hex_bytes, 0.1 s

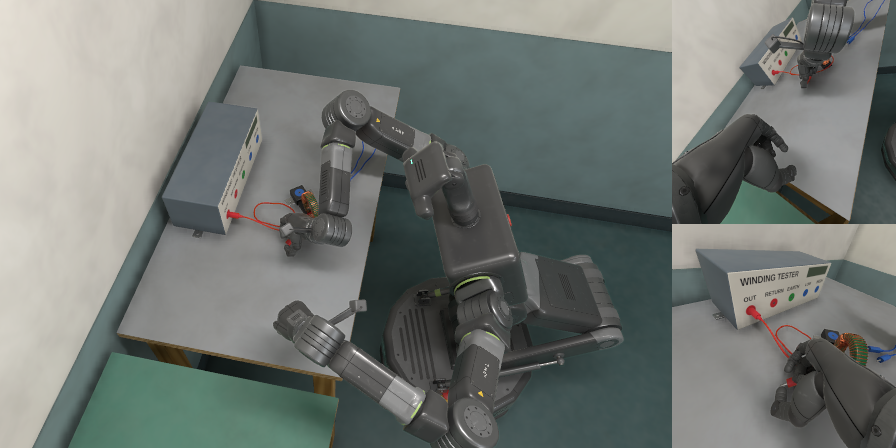R -129 1215 791, -42 90 -13, -30 0 95, 13, tips 17 27 107, 17 67 108, 6 43 74, -10 40 66, -21 39 60. L -58 1115 503, 8 99 7, 60 0 -80, 12, tips 15 -28 124, 15 -66 126, 6 -44 74, -10 -40 66, -21 -39 60. Base. Camera 2056, 1 82 58, 100 -1 0

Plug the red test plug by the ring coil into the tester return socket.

7FE80E800800800800DEE8008008008008008008008008008008008008008008008087F37F4800800800E06800800800800800800800800800800800800800800800800800800
